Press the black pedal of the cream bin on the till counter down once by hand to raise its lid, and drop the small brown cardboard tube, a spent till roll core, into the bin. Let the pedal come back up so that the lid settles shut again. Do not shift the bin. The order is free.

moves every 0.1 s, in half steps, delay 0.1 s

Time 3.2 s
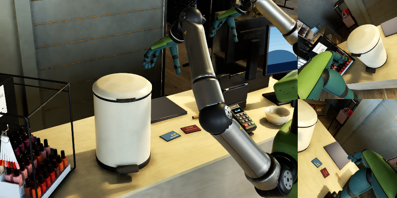C526 R583636686500600500420500561096t515488623i521606624m504606625r487607622l472604602e669642674 L514637591500600500580500440096t515512623i521394624m504394625r487393622l472396602e549645515

hold
Lt507496501i500497499m500499500
Lt537473501i501491496m500491499r500496499
Lt558443487i503475486m500478495r498487495l497496497
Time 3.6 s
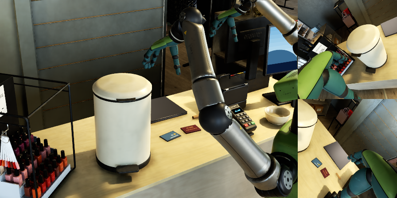C526 R583636686500600500420500561096t515488623i521606624m504606625r487607622l472604602e669642674 L514637591500600500580500440096t516511623i521394624m504394625r487393622l472396602e549645515

Lt551418467i505469479m500461482r496472485l494491493
Lt512411453i505470475m500464479r496469480l490484486
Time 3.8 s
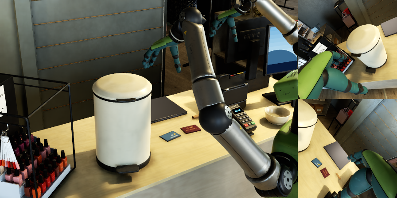C526 R583636686500600500420500561096t515488623i521606624m504606625r487607622l472604602e669642674 L514637591500600500580500440090t550490624i522386621m504384624r487388620l471395602e549645515

Lt487436462m500480487r497478484l491484485
Li501496496m500493494r499491492l494492492
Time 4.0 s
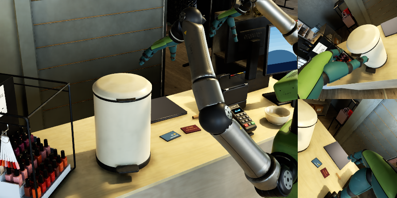C526 R583636686500600500420500561096t515488623i521606624m504606625r487607622l472604602e669642674 L514637591500600500580500440057t580432596i526363605m504357611r484367609l467389598e549645515

Lt488491496i499502502m500501500l497497497
Lt495506506i493525519m500526515r500510508l499501500
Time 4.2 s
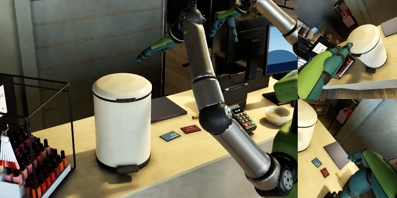C526 R583636686500600500420500561096t515488623i521606624m504606625r487607622l472604602e669642674 L514637591500600500580500440031t564401577i526359600m504350606r483358601l462381591e549645515

Lt492521512i490559528m500572516r502552520l502523512
Lt483535511i492580521m502598481r505591498l510563506
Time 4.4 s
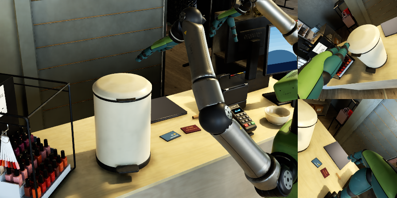C526 R583636686500600500420500561096t515488623i521606624m504606625r487607622l472604602e669642674 L514637591500600500580500440025t559400578i524365606m504356610r483360603l461382591e549645515

Lt470544501i497566507m502578455r507587459l515576477
Lt470538494i500536498m503536454r506550447l512553456
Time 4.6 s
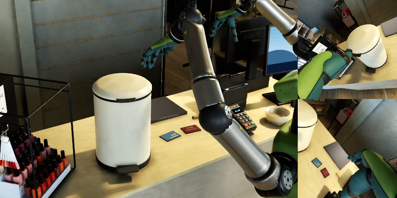C526 R583636686500600500420500561096t515488623i521606624m504606625r487607622l472604602e669642674 L514637591500600500580500440000t551417588i516411628m503421621r484410620l465408605e549645515

Lt480525495
Lt490511497i501506498l503501484
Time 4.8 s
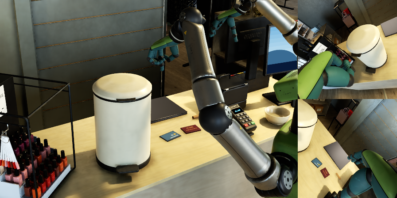C526 R583636686500600500420500561096t515488623i521606624m504606625r487607622l472604602e669642674 L514637591500600500580500440000t531444586i517446626m506456581r490459578l475460577e549645515

Lt497502497i501503499m500500498r500500497l501500495
R499512509500502500500t500506501i500494501m500494500r500494500l500496502 L496514502502502501500t498501497i501504499
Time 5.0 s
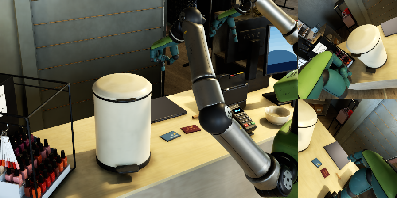C526 R583636686500600500420500561096t515488623i521606624m504606625r487607622l472604602e669642674 L514637591500600500580500440000t523455583i517448626m506456575r490460568l477461562e549645515

R497532524500504500500t500511501i500489501m500488500r500488500l500491504 L488534504505506503500i500502500
R494558541500506500500t500511501i500488501m500488500r500488500 L478556505507510504500
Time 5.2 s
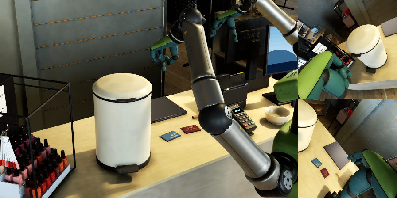C526 R583637687500600500421500561096t515489623i521604625m504605625r487605622l472604603e669643674 L514638591500600501580501439000t522455582i517450625m506456574r490460567l477462560e548645514

R491576553500508500500t500512500i500488500m500488500r500488500 L471576508509514508500i500501500
R492586563500508500500t500512500i500489500m500488500r500488500l501495503e521536539 L469588512511516509500e465558446
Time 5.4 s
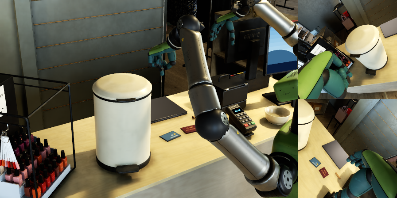C526 R582643691500600500422500563083t515498624i521595626m504596625r488596622l472597606e671646678 L512643592498600503577503437000t521455580i517452624m506456574r490459567l478462559e545649510

R490586562500510500500t500512500i500489500m500488500r500488500l501490503e519534533 L469588512512516507500e472558450
R493586561500510500500t500512500i500489500m500488500r500488500l500487503e515538533 L469588509512516507500e472562454
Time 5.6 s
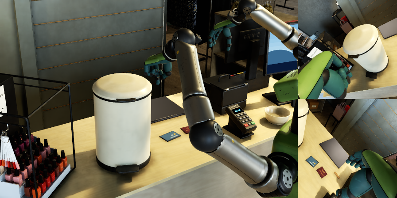C526 R581653698500600500424500565069t515504624i521588626m504589625r488589622l472595607e673650682 L508653594495600507573509432000t521456580i517452625m506456574r490459567l478462559e541656504

R492588563500510500500t500506500i500498500m500499500r500495500e513540532 L467590508512516507500e472564457
R492588563500510500500t501519498i500491499m500496499r500496500l500493500e510538530 L468588511512516507500e478562460
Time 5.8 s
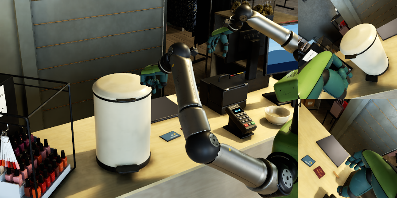C526 R580665706500600500427500569052t515513624i521580626m504580625r488580622l472584609e675656687 L504666595492599513567515428000t521456580i518453624m506456574r490459567l478462559e537666497

R493586561500510500500t500501500i500497500m500497500r500498500l500497500e507536528 L470588510512516507500e482562465
R491586560500510500500t500506499i500494499l500498500e506536525 L468590511511516509500e483562466
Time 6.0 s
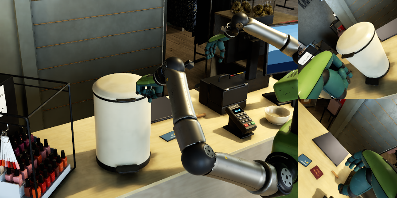C526 R580672712500600500429500571049t515517624i521580625m504581625r488579622l472582609e676658689 L501673596491598517564519425000t521456580i518453624m506456574r490459567l478462559e536669495

R491586560500508500500t499494500i500501500e502536523 L466590510511516509500e488560469
R493586561500508500500t500497500e501534522 L469588509512516507500e492556471
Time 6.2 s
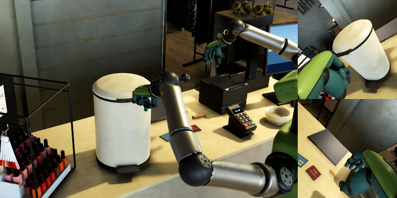C526 R579682718500600500432500573042t515520624i521576625m504578625r488578622l472580609e676662692 L498683597488597522558524422000t521456580i518453624m506456574r490459567l478462559e534676492

R492588563502510501500e496534521 L469588512514516508500e492554474
R490588562502510501500e493534519 L468590511514516508500e494552480
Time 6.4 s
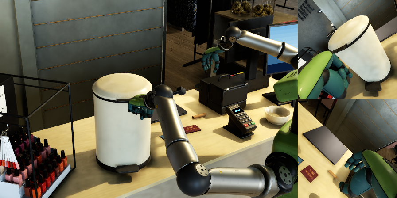C526 R578691725500600500434501575043t515519624i521576625m504577625r488578622l472580609e676666694 L494693599487596526552529420000t521456580i518453624m506456574r490459567l478462559e533682489

R492588559500510500500e491534518 L468590511512516507500e493548484
R493592557500510500500e489534517 L469592512512516507500e495544490
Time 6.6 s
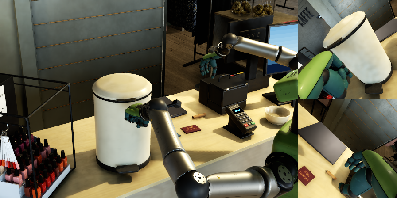C526 R577701732500600500437500578044t515517624i521576625m504577625r488577622l472580609e675670696 L491702600486594532546535418000t521456580i518453624m506456574r490459567l478462559e532688486

R494592552502510501500e489532514 L472590515512516507500e494538494
R494596543502510501500e489532514 L475590518511514509500
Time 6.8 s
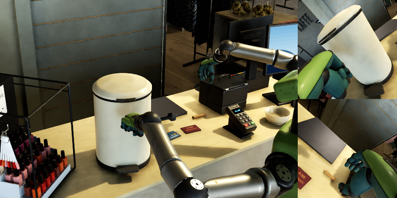C526 R576711738500600500440501580044t515517624i521577625m504577625r488577622l472580609e674673698 L488712602485592537540539417000t521456580i518453624m506456574r490459567l478462559e531692485

R496598537500510500500e487534513 L476588520509512508500
R497602531500508500500 L478590524507508504500
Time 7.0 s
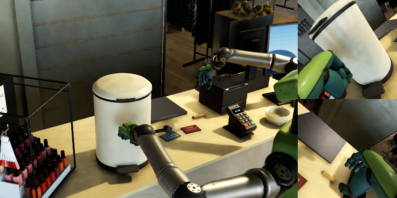C526 R575721743500600500443500582044t515517624i521577625m504577625r488577622l472580609e673677700 L485722604484590541534544417000t521456580i518453624m506456574r490459567l478462559e530696485

R497604524e493552519 L482590529
R498596515 L487580529
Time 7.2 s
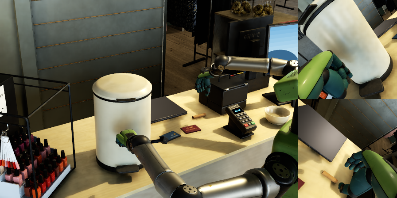C526 R575733747501600500446501584044t515517624i521577625m504577625r488577622l472580609e671681701 L482732606484588544530547417000t521456580i518453624m506456574r490459567l478462559e529699487

R499584509 L492570528
R499564502 L496554521
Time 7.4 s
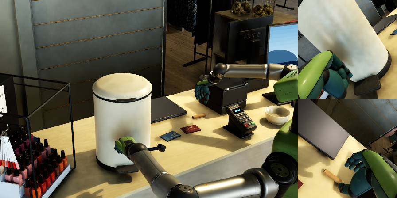C526 R575746749500600500446500584044t515517624i521577625m504577625r488577622l472580609e670689704 L481743611484588544530547417000t521456580i518453624m506456574r490459567l478462559e526702493

R500544500 L498536515
R500524500 L497520508
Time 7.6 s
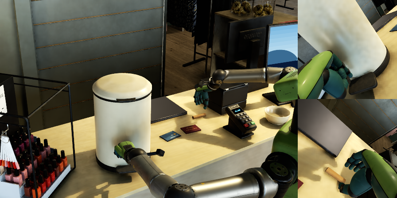C526 R575751749500600500446500584044t515517624i521577625m504577625r488577622l472580609e670690704 L480748612484588544530547417000t521456580i518453624m506456574r490459567l478462559e525702494

R500510500 L498508503
hold
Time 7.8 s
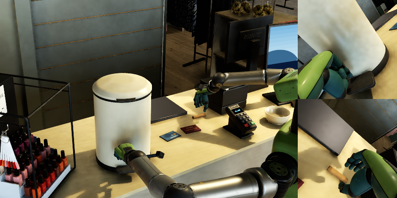C526 R575754749500600500446500584044t515517624i521577625m504577625r488577622l472580609e670691704 L480750613484588544530547417000t521456580i518453624m506456574r490459567l478462559e524703495

hold
R500502500m500499500r500499500
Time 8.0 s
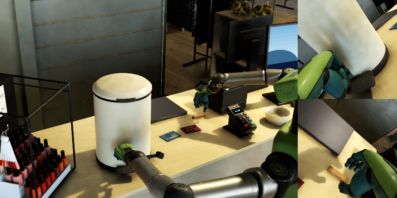C526 R575754749500600500446500584044t515517624i521577625m504577625r488577622l472580609e670691704 L480750613484588544530547417000t521456580i518453624m506456574r490459567l478462559e524703495

R487516502500502500500t500504500i500496500m500495500r500495500l500496500
R477530502
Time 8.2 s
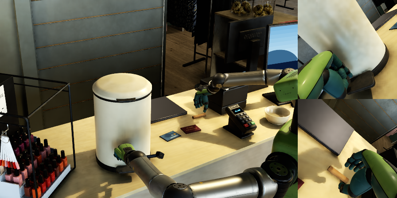C526 R574755749500600500446500584044t515517624i521576625m504577625r488577622l472580609e670691704 L480750613484588544530547417000t521456580i518453624m506456574r490459567l478462559e524703495

R480538502t500504500i500496500m500496500r500496500l500496500
R489536503t500504500m500499500l500497500e481508500
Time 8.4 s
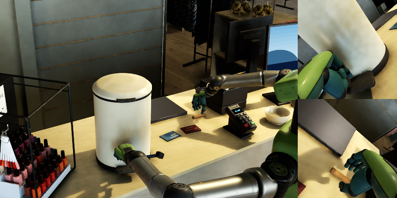C526 R571760749500600500447500585037t515521624i521573625m504572625r488573622l472576609e666693705 L480750613484588544530547417000t521456580i518453624m506456574r490459567l478462559e524703495

R496532502t501515497i500493499m500496499
R498524499t499500500i500499500m500499500
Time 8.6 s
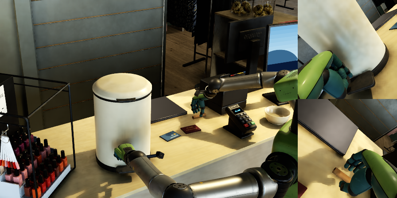C526 R571763750500600500447500585035t515522624i521572625m504572625r488572622l472575609e665694705 L480750613484588544530547417000t521456580i518453624m506456574r490459567l478462559e524703495

R500520500t500508498i500495499m500497499
R500514500t499493502i500503501m500501501
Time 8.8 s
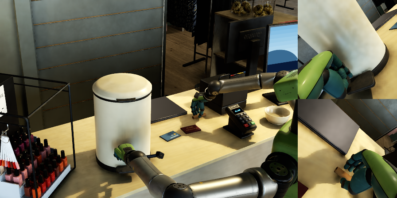C526 R571765749500600500447500585027t515528623i521569625m504570625r488572622l472574609e664695705 L480750613484588544530547417000t521456580i518453624m506456574r490459567l478462559e524703495

Rm500501500
hold
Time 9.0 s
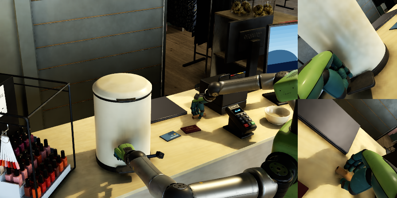C526 R571767749500600500447500585027t515527624i521569625m504570625r488572622l472574609e664695705 L480750613484588544530547417000t521456580i518453624m506456574r490459567l478462559e524703495

R500502500
Ri500502500
Rt500504500i500498500m500498500r500497500l500497500 L500504500
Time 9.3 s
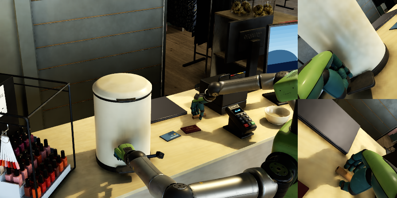C526 R571766749500600500447500585032t515523625i521570625m504571625r488572622l472574609e664695705 L480750613484588544530547417000t521456580i518453624m506456574r490459567l478462559e524703495

Rt500506500i500495500m500496500r500495500l500495500 L502516497e500498500
Ri500495500m500496500r500495500 L504528493e501502498
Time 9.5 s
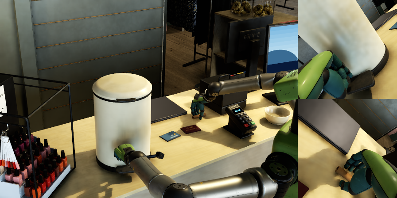C526 R571766749500600500447500585032t515523625i521570625m504570625r488571622l472573609e664695705 L480751613484588544530547417000t521456580i518453624m506456574r490459567l478462559e524703495

Rt501507499i500495500m500496500r500495500l500495500 L504530498e500506500
Rt501506499i500495500m500496500r500495500l500495500 L501530498e498508503
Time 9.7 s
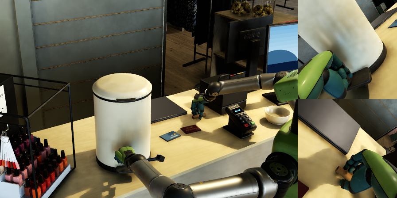C526 R571766749500600500447500585025t514526625i521566625m504567625r488567622l472570609e664695705 L481754612484588544530547417000t521456580i518453624m506456574r490459567l478462559e524703495

Rt500505500i500495500m500496500r500495500l500494500 L500526500e497508505
Ri500495500m500496500r500495500l500494500 L500524500e497506505
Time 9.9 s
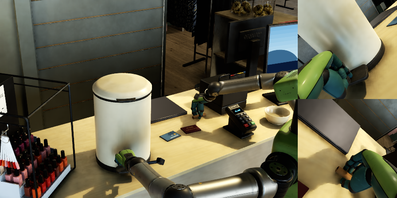C526 R571766749500600500447500585019t515530624i521564626m504565625r488564622l472566609e664695705 L481757613484588544530547417000t521456580i518453624m506456574r490459567l478462559e524704495

Rt500503500i500494500m500496500r500495500l500494500 L500530500e496508507
Rt500499500i500499500m500496501r500495500l500494500 L500540500e495508509
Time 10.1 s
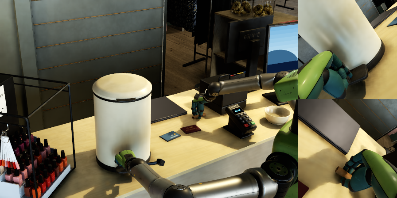C526 R571766749500600500447500585016t515531625i521562626m504563625r488562622l472562609e664695705 L481757613483588545530548418000t521456580i517453624m506456574r490459567l478462559e524704495

Rm500495500r500494500l500494500 L500546500e495510511
Rm500495500r500500499l501494500 L499550502i499498501e495512511
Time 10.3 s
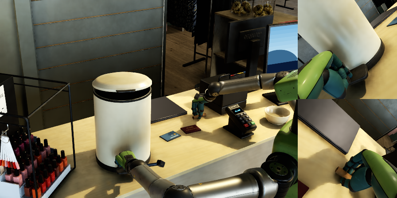C526 R571766749500600500447500585016t515530625i521562626m504560626r488558622l472558610e664695705 L481759612483587546530549418000t521456580i517453624m506456574r490459567l478462559e524705495

Rt500506499i500495499m500499499r500499499l501498500 L499550502
Rt501513497i500492498m500499499r500499499 L499546502
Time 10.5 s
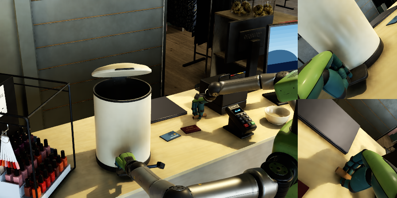C526 R571766749500600500447500585016t515529625i521562626m504559626r488558622l472555610e664695705 L481761612483587546530549418000t521456580i517453624m506456574r490459567l478462559e524706496

Rt501519494i499489497m500498498
Rt501520494m500496498 L499530502i500499500
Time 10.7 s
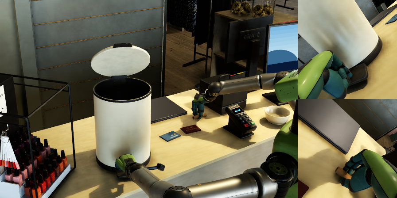C526 R571766749500600500447500585014t515531625i521560626m504559625r487558621l473556610e664695705 L481763612483587546530549418000t521456580i517452625m506456574r490459567l478462559e524706496

Ri499489497m500495498r500498499l500499500 Li500501500
hold
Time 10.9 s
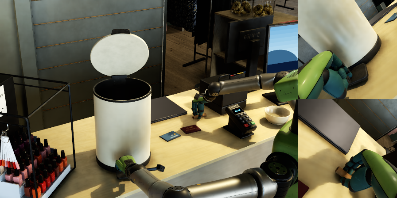C526 R571766749500600500447500585013t515532625i521560626m504559625r487558621l473556610e664695705 L481764612484588545530548417000t521456580i517451625m506456574r490459567l478462559e524707496

Ri500489496 Li500501500
hold
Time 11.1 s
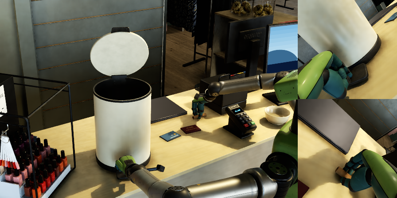C526 R571766749500600500447500585013t515532625i521560626m504559625r487557621l473555610e664695705 L481764612483588545530548417000t521456580i517452625m506456574r490459567l478462559e523707496

R499498502
R499478502
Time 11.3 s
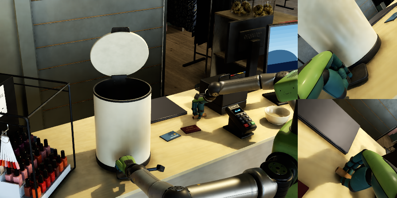C526 R571766749500600500447500585013t515532625i521560626m504559625r487557621l473555610e664695705 L481764612483588545530548417000t521456580i517452625m506456574r490459567l478462559e523707496

R497454501
R496430495 Li500499500
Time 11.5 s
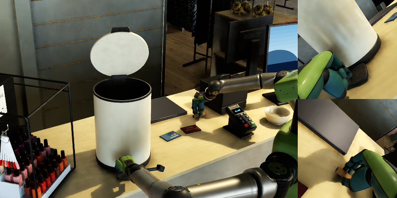C526 R571761749500600500447500585013t515532625i521560626m504559625r487557621l473555610e665694705 L481764612484588545530548417000t521456580i517452625m506456574r490459567l478462559e523707496

R494416491e507464493
R487404483503496502500e508458491
